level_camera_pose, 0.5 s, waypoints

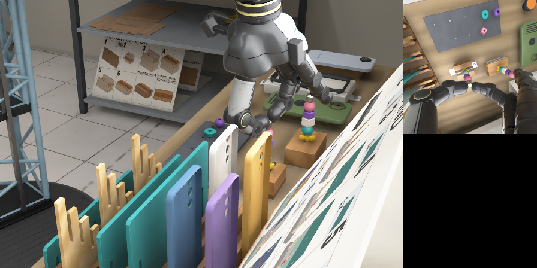R 99 418 833, 13 98 16, 67 -20 71, 7, tips 0 -16 158, 30 101 173, 0 13 160, -30 103 173. Camera 531, 0 47 89, 100 0 0
R525604458513598516567480571007t500500500i500500500m500500500r500500500

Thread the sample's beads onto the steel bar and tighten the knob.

R525604458520598502598480506000t500507497i500494503m500488494r500506496
